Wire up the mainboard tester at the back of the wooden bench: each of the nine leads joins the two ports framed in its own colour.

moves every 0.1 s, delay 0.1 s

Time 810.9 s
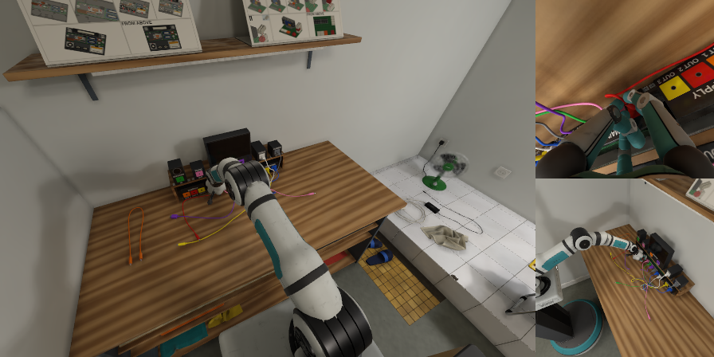C543 R431706453479587545462451578037t500528600i509497648m515521646r485521646l491497648e488595353

R500499501494499498500
R500499500496500498500
hold
R501499500500500500500
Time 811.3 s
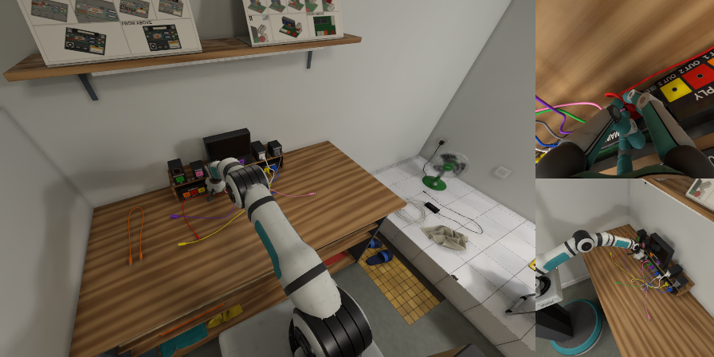C543 R431706453482591537460459582037t500528600i509497648m515521646r485521646l491497648e488598354

hold
hold
Ri499501498m497496500r503496500l499500499
Rt500500499i500501499l497499500
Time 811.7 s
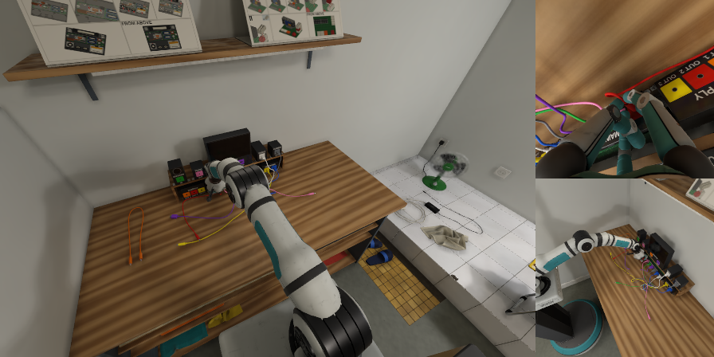C543 R431706453482591536460460582037t500528600i509497648m515521646r485521646l491497648e488599354

Rl496498501
Ri497501498m497496500r503496500l499499499
Rm497496500r503496500l503501498
Rm497496500r503496500l504502498
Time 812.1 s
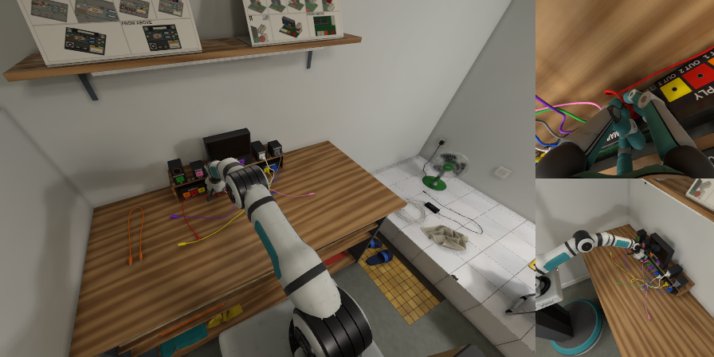C543 R431706453482591537460459582031t500528599i510497648m513517646r488517646l488496649e488599354

Rt500500501i499500500
hold
Rl501500500
hold
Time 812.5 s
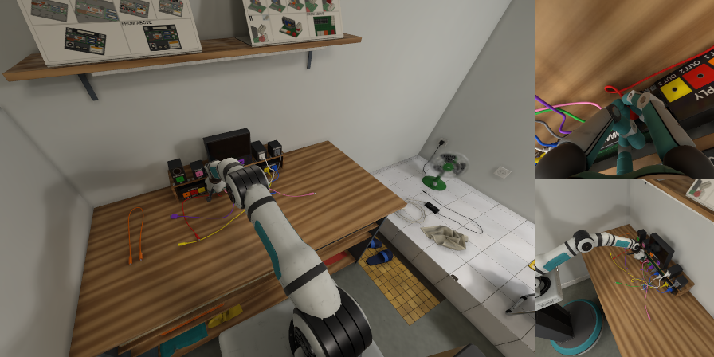C543 R431706453482591537460459582025t500528600i507498646m510513646r490513647l491497647e488599354

Rt500500499
hold
Ri505498501m503504500r497504500l495498501
hold
Rm503504500r497504500
Rt500500501i505499501m503504500r497504500l495499501
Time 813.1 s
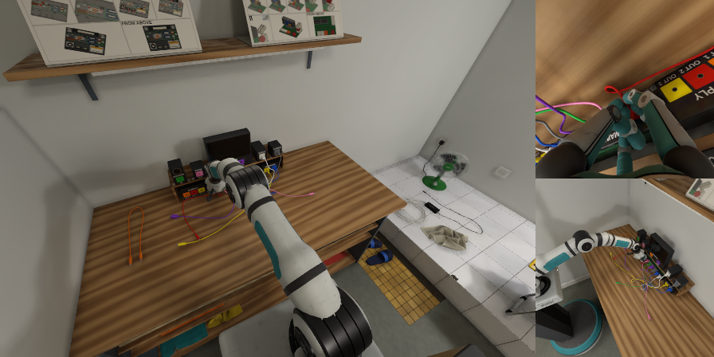C543 R431706453482591537460459582026t500528599i509497647m511514646r490514646l490497647e488599354

Ri505499500m503505500r497504500l495499500
Rm503504500r497504500
Ri502499499l499500499
Rt500500499
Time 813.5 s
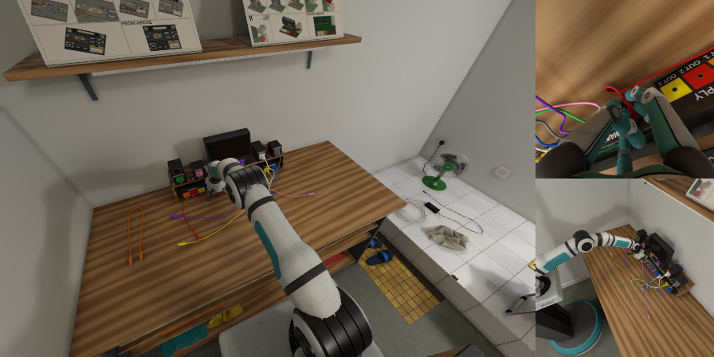C543 R431706453482591537460459582035t500528600i515495647m514520646r486520646l484495648e488599354

Rl501500499
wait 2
R501501500503500502500
R501503499507500503500t500500501
R502505499508500504500
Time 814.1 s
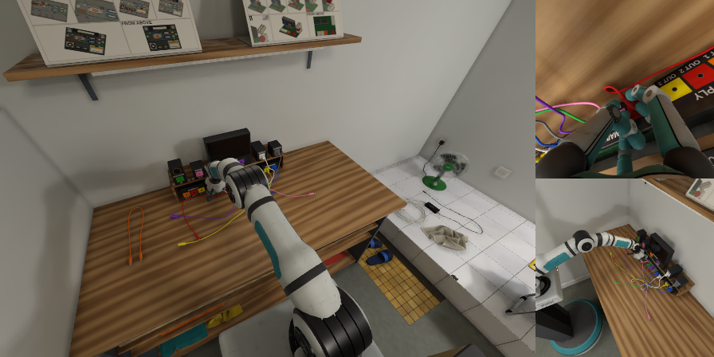C543 R431706454481591538461458582038t500528599i516495647m515521646r485521646l485495647e488598354

R501504499508500504500
R502504499508500504500
R502504499508500504500
R503504500509500503500t500500499
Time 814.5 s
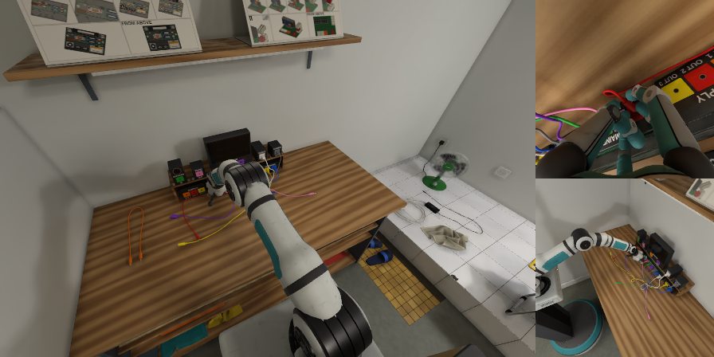C543 R431709454477584548463446576038t500528600i516495647m515521646r485521646l485495647e488595353

R501504500508500503500
R499503498504499503500
hold
hold
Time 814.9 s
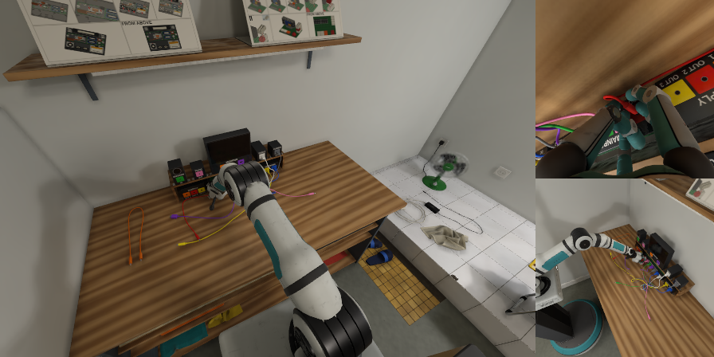C543 R431711454473578556466437570038t500528599i516495647m516521646r485521646l485495646e488594353

Rt500500501
hold
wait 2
Rt500500499
hold
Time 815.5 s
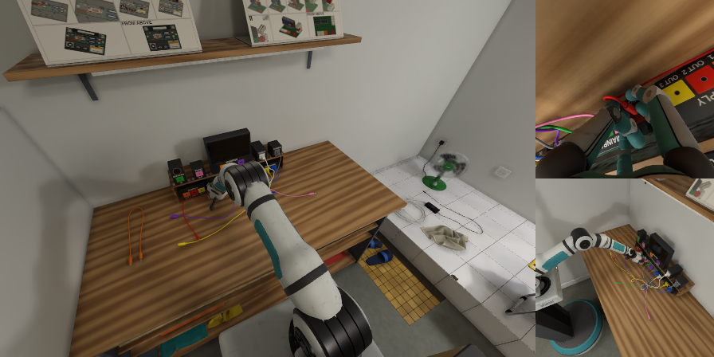C543 R431710454472578556466437570038t500528600i516495647m516521646r485521646l485495646e488594353

Ri496502500m498497500r502497500l504501500
Ri495502500m497496501r503496501l505502500
Rt500500501
Ri495501499m497496500r503496500l505502499
Ri495502499m497496500r503495500l505502499
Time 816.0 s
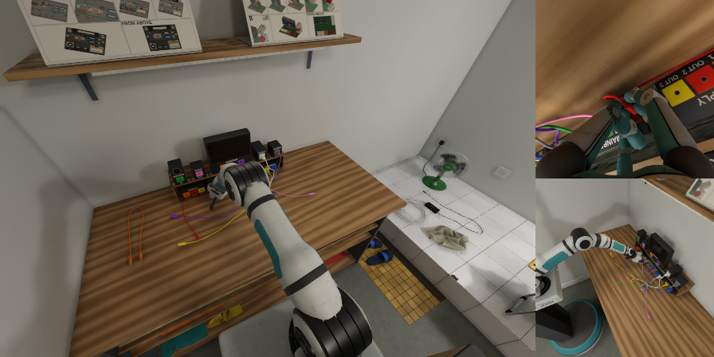C543 R431710454472578556466437570033t500528599i512496647m513518647r487518647l489496647e488594353

Ri495502499m497496500l505502499
Ri494502498m497496500r503496500l506502498
Rt500500499i493502497m496496499r505495498l507502497
Ri492502496m494495498r506494497l509503495
Ri490503494m492494496r508493495l510504494
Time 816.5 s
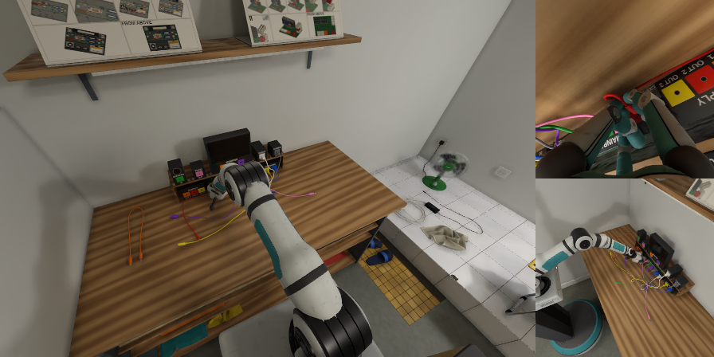C543 R431710454472578556466437570029t500528600i510497647m513516649r488515648l491497648e488594353

Rm491493495r508494495
Ri490503494m491494495r509495495
hold
hold
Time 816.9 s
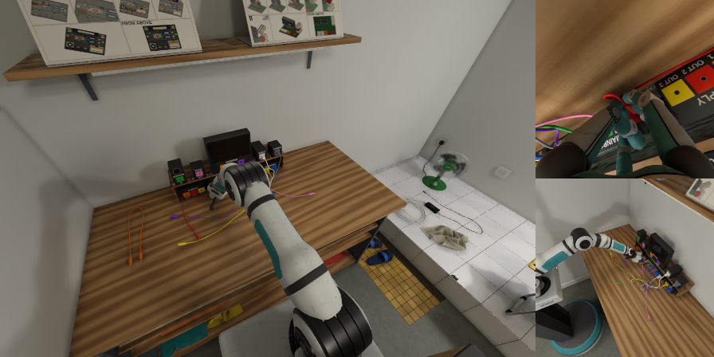C543 R431710454472578556466437570027t500528599i509497647m512514648r489514648l491497647e488594353

hold
hold
R501500498
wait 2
R502499499499501499500i495502497m497498498r503499499l505502497
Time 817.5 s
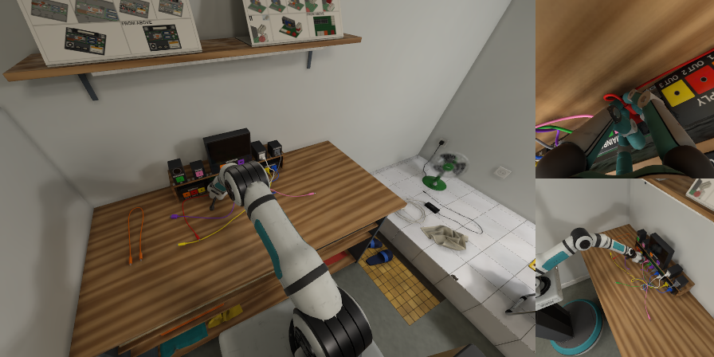C543 R431711454472578556466437570027t500528599i509497647m512514648r489514648l491497647e488595353

R502498499498501499500i493503495m496498497r504499498l506503496
R501497499497500499500t500500501i491504494m495498497r505499497l507503495
R501497499496500498500i490504494m492497496r507498497l509504494
R501497499496500498500m490495495r508497496l510503494
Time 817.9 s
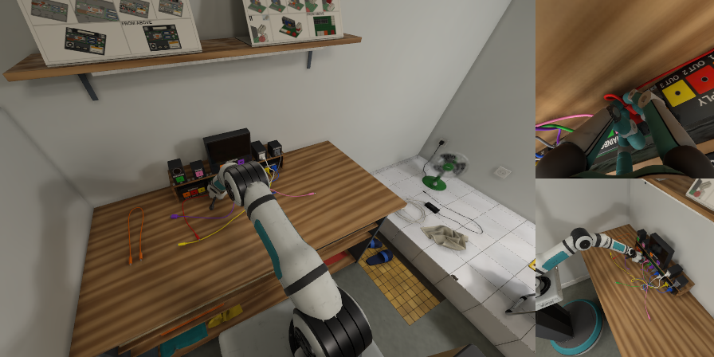C543 R431710454474580554465440572028t500528599i509497647m512515648r489514647l491497647e488594353

R501497499496500498500m489495495r510496496
R501497499495500498500
R501497499494500498500
R501496500494500498500
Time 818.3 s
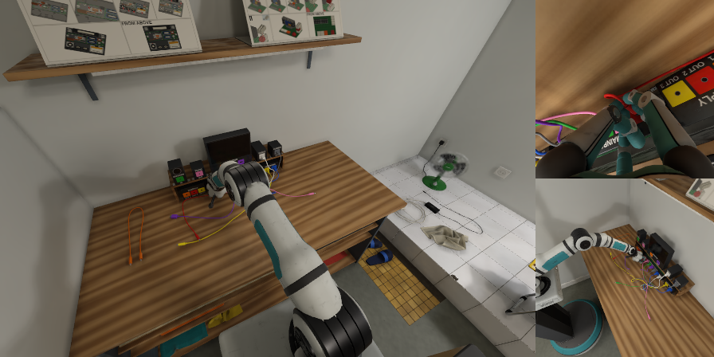C543 R431710453476583550464445575028t500528600i509498647m512515647r489515647l491498647e488595353

R501496500495500497500
R501496500494500497500
R501496500493500497500
R501495500493500497500
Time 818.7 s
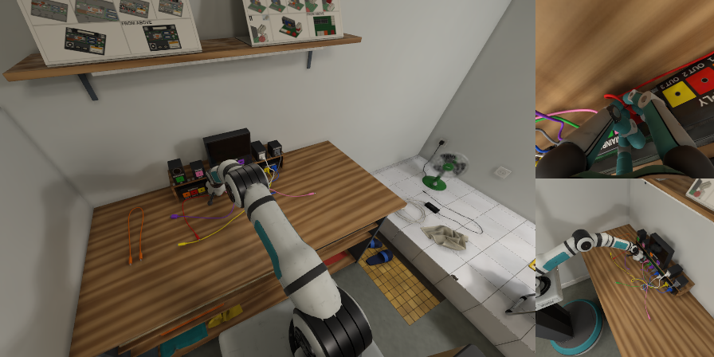C543 R431709453480588543462453579028t500528600i509498647m511515647r489515647l491498647e488598354

R501496500493500497500
R501495500493500497500
R501495500493500497500
R501496500496500498500
